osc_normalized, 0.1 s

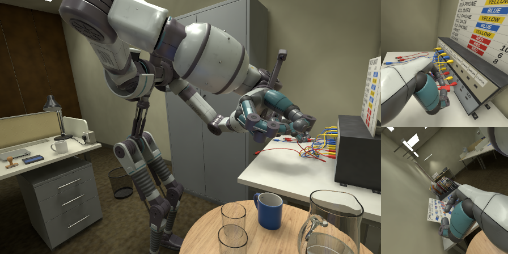R 736 -596 1157, 66 -67 -34, -71 -70 0, 7, tips 24 39 133, 26 78 135, 9 54 93. L 853 82 925, 62 -27 -74, -39 -92 1, 0, tips 24 -43 133, 27 -73 135, 8 -55 78. Base. Camera 702 -927 1251, -40 88 -24, 91 40 -7

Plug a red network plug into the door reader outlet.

[0.000, 0.000, 0.000, 0.000, 0.000, 0.000, 0.88, 0.000, 0.000, 0.000, 0.000, 0.000, 0.000, 0.000, 0.000, 0.000, 0.075, 0.006, 0.007, 0.003, 0.004, 0.141, 1.00, 0.000, 0.000, 0.000, 0.000, 0.000, 0.000, 0.000, 0.000, 0.000, 0.000, 0.000, 0.000]
